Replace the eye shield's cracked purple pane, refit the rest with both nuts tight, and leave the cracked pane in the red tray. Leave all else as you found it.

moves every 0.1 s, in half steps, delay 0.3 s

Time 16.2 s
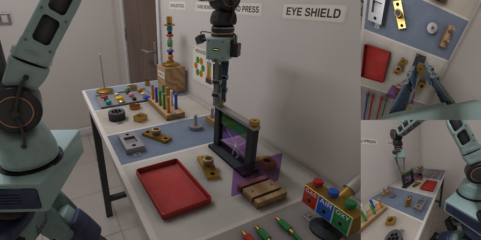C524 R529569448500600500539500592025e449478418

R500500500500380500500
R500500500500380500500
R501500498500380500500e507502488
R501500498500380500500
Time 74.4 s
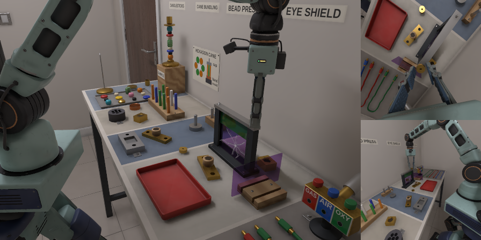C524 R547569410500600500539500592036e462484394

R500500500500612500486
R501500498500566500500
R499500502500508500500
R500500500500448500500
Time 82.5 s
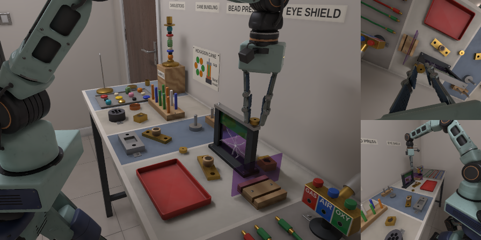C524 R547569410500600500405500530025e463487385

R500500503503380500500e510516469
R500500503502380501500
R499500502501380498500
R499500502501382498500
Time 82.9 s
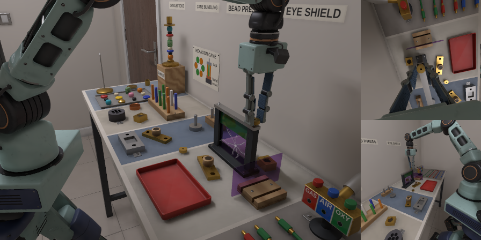C524 R547569410500600500417500445025e465489381

R500500500500382500500
R500500500502390501500
R500498500500430500500e508516481
R498496499500474500500
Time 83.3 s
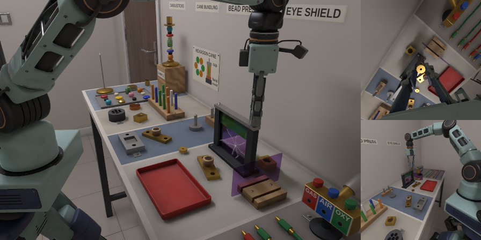C524 R547568410500600500491500400025e467492375

R500494500
R500492500
hold
hold
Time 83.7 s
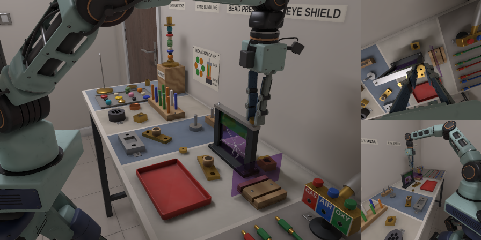C524 R547568410500600500533500406025e468495371

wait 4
R500502500
hold
hold
hold
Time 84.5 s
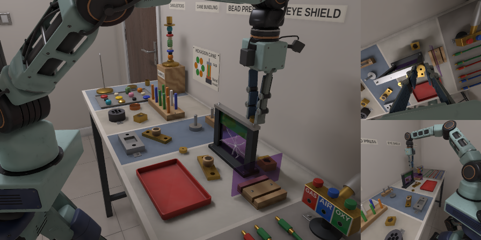C524 R547567410500600500532500405025e468495372

R500492500500512500500
R498482499500530500500
R494472498500556500500
R488468493500578500500
R474478481500592500500
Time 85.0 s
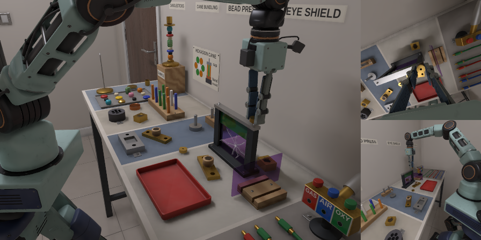C524 R547567410500600500529500404025e468495372

R459494472499600502500
R452504467499602502500
R454508468500602500500
R459514472502604501500
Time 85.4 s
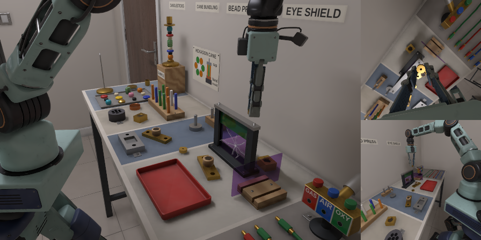C524 R544561408500600500476500403025e463489374

R463522475500604503500
R474530481499604502500
R479536485499604502500e484486513
R483542489499602502500e492492509
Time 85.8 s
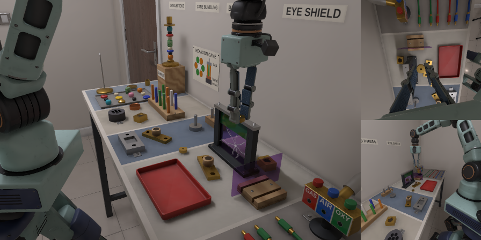C524 R534563401500600501415501448025e451479376

R488548490500604500500
R491552495500604500500
R494552498500604500500
R498556499500604500500
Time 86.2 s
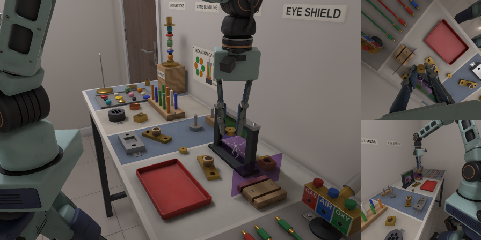C524 R529571398500600500403500522025e447476379

R498558499499604502500
R498560499500602500500
R500560500498602499500
R500560500500604500500
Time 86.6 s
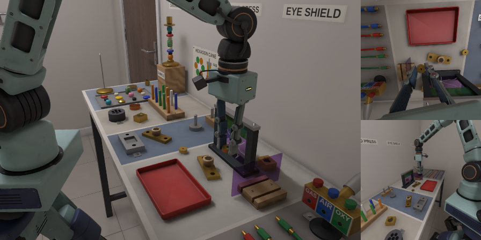C524 R527583397500600500447500585025e449477383

R502558501500602500500
R500550500498588499500
R497544500498572499500e518512512
R500532500500544500500
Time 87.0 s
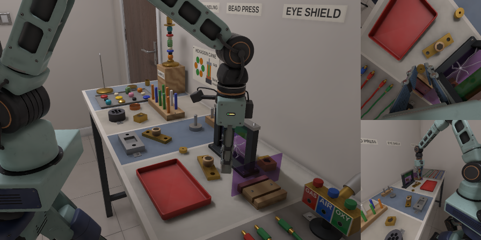C524 R527596397499600500522500598025e455479387

R501522498500520500500
R500510500
R499502502500502500500
hold
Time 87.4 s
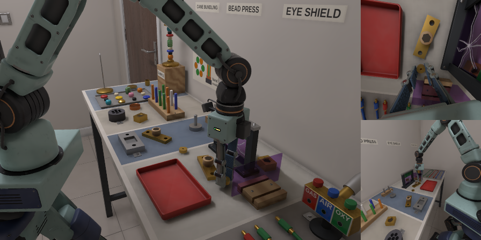C524 R527606397500600500568500573025e459482390

hold
R500500500500500500516
hold
hold
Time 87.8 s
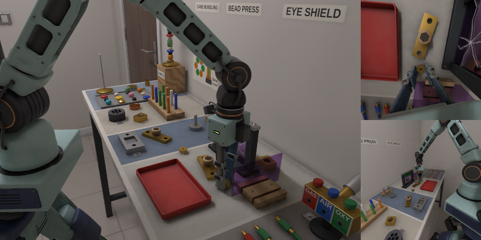C524 R527607397500600500570500571025e460483390

hold
hold
hold
R500492500
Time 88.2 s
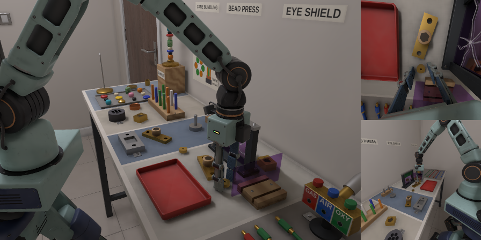C524 R527607397500600500570500571041e460483390

R500476500
R500448500500502500500
R500416500500506500500
R500392500500512500500
R500380500500516500500
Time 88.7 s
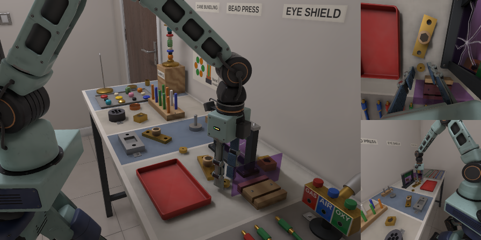C524 R527604397500600500571500571041e459482390

R504382508500518500500
R507384526500520500500
R516406557499520502500
R526444588500520503500
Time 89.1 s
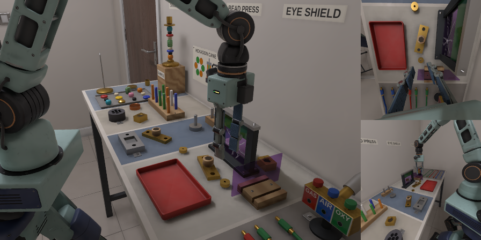C524 R527580397500600500577500564042e449475392

R534476610500520503500
R537494617500520500500
R529514601500514500500
R517536565500508500500
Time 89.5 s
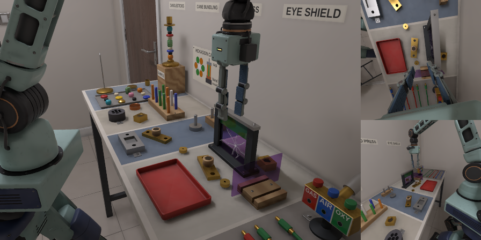C524 R532563411500600500586500551041e446474397

R509546530501504498500
R504542511
R502528501501502498472
hold
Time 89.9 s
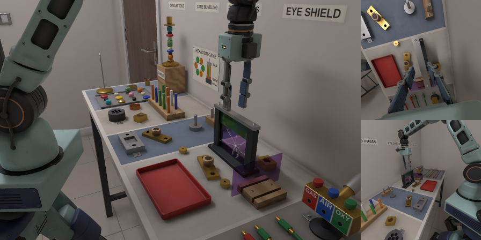C524 R537567429499600499590501543041e455479404

R500502500
hold
hold
hold
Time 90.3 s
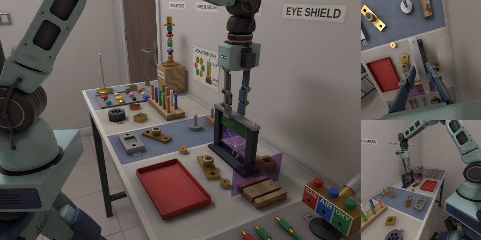C524 R537572430500600500591500542029e456480405

hold
hold
R500500500500498500490
hold
hold
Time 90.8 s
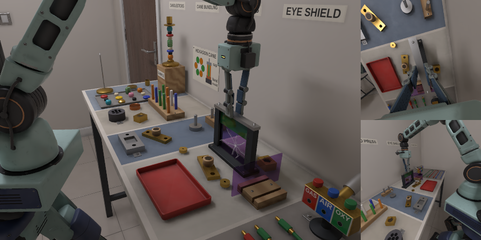C524 R537572430500600500591500542021e456480405

hold
hold
hold
hold
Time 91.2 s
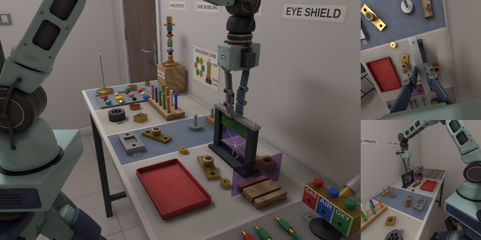C524 R537572430500600500590500543021e456480405

R500490500
R500478500
R500462500e496496492
R495454503
R470462525
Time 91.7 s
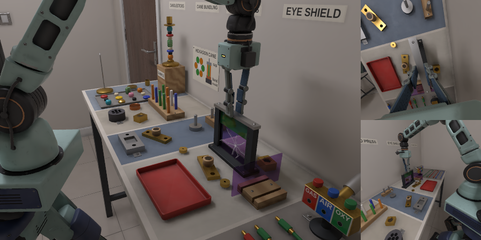C524 R537571430500600500590500543021e456480405

R441474550
R420488567
R412498570
R410504574
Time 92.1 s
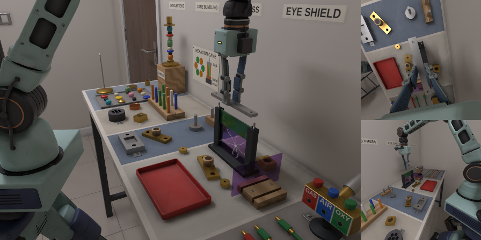C524 R533563434500600500590500543021e453478404

R412510573
R422536565
R438568551
R466596526
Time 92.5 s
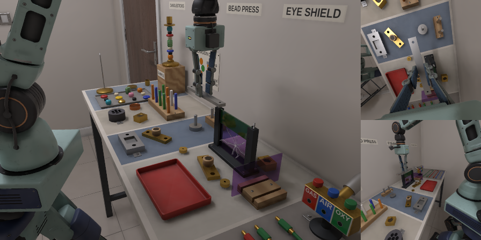C524 R514563449501600499590499543021e441472408

R491610508
R500616500
R500612500
R500598500
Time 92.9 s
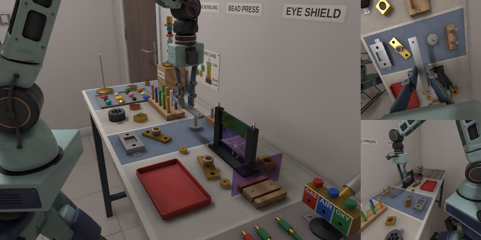C524 R503579458500600499590500543021e439471411

R501578498
R498550499
R498528499
R500510500
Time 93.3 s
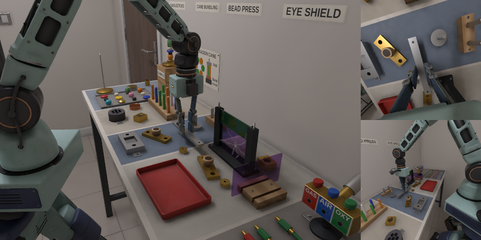C524 R504602458500600499590500543021e449477416

hold
hold
hold
R500500500500500500515
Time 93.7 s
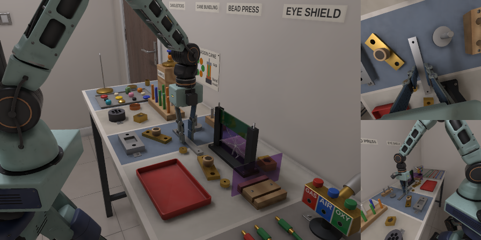C524 R503608458500600500590500543021e452480418

hold
hold
hold
R500492500
R500476500
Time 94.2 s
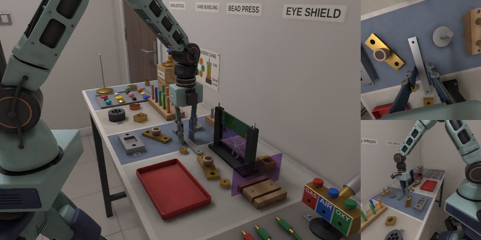C524 R503608458500600500590500543034e452480418

R500448500
R501418498e466476472
R500394500e457472470
R500382500
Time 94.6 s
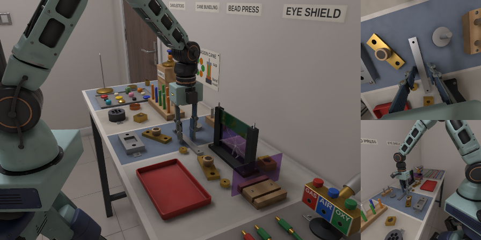C524 R503605458500600500590500543036e451479417

R507382495
R521390484
R546414462
R572456440
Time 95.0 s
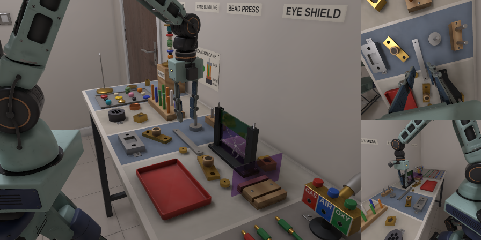C524 R504584458501600500590499543036e441473412

R589488425500502503489
R598500420
R594504422500500500500
R590508424
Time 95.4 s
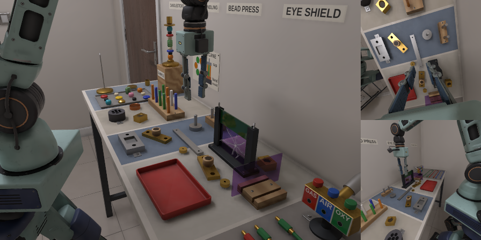C524 R512566451501600500590500543036e440472408

R569522440
R538542469
R514550489
R503544497
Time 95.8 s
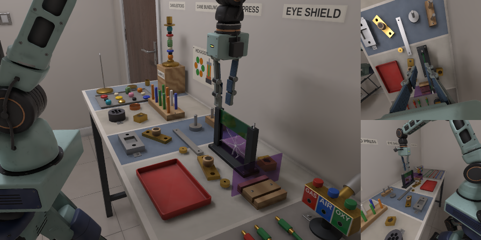C524 R533566433499600500590501543025e452478405

R500528500500500497474
R499512502
hold
hold
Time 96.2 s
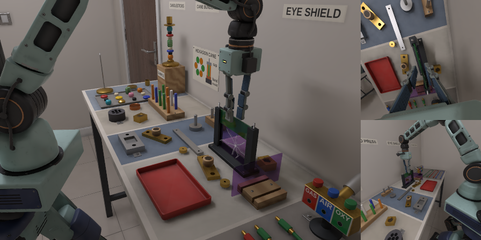C524 R538576429499600500590501543025e458481404

hold
hold
hold
hold
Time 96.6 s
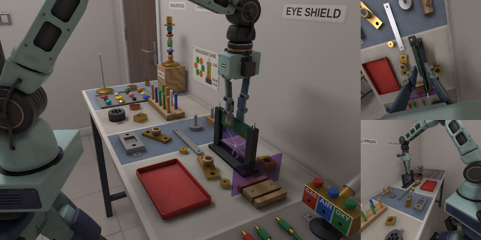C524 R538577429500600500590500543022e458481404

hold
hold
hold
hold
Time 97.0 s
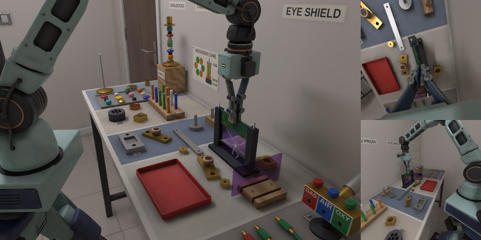C524 R538577429500600500590500543003e458481404

R500482500
R500462500
R500440500
R500426500
R501418496499494502500
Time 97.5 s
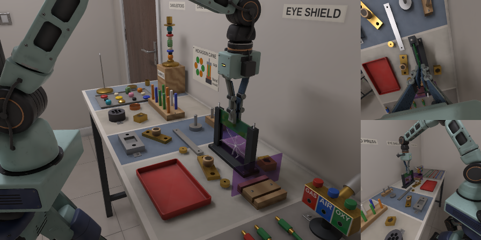C524 R538576429500600500590500543003e457481404

R505424484499484502500
R517454447500450500500
R530486409502414501500
R535504387502396501500e523514439
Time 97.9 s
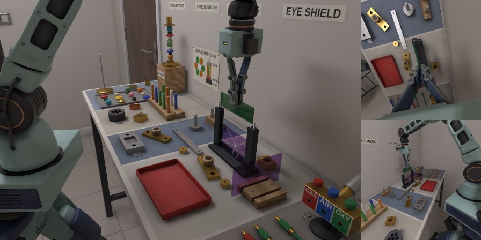C524 R538561429500600500590500544003e454479404

R535506387500392500500
R534506388498392499500
R534510391498394499500
R529538400500404497500
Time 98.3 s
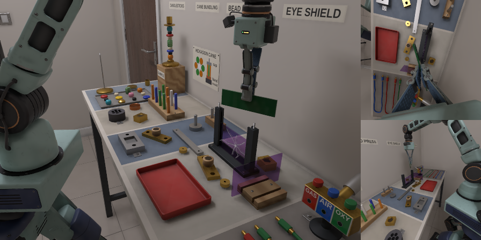C524 R543555412500600501553500585003e457480395

R524570416500420497500
R512600450501450496500
R504616483502480494500
R497612497501496493500
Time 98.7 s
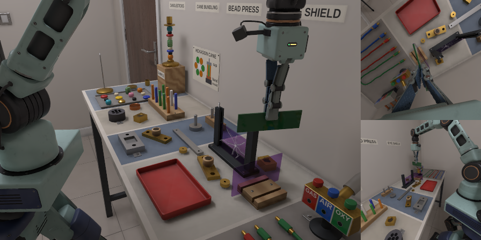C524 R550559388500600501479500598003e462485383

R497598500
R497568500
R499538502501500498500
R499514502
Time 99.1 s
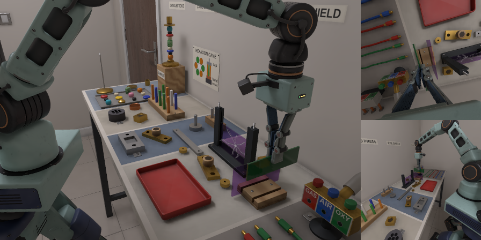C524 R551582382503600502457500590003e465489377

hold
hold
hold
hold
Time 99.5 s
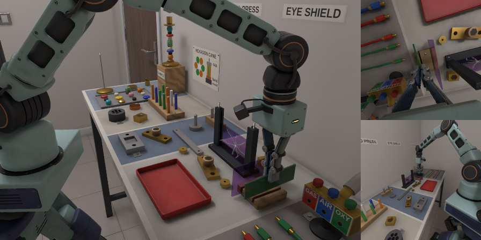C524 R551592382505600502457500590003e466491376

R500502500
R500506503e502504494
R499510504
R499510502
R500510500
R500510500
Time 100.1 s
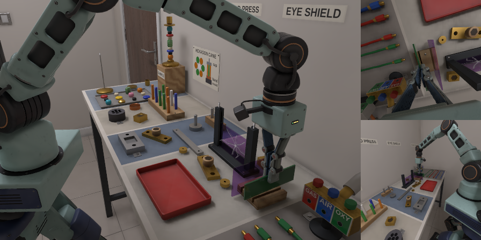C524 R551593382505600502457500590003e466491376

R500510500
R500508500
R500510500499500502500
R502510501498500506500
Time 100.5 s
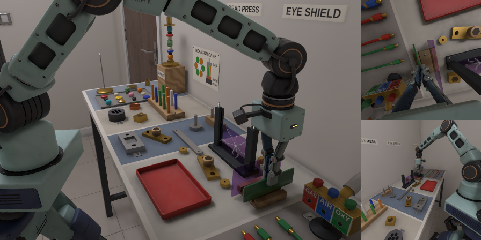C524 R551596382505600502457500590003e467492376

R503510503497500507500
R503510503496500505500
R502510501497500503500
R500510500
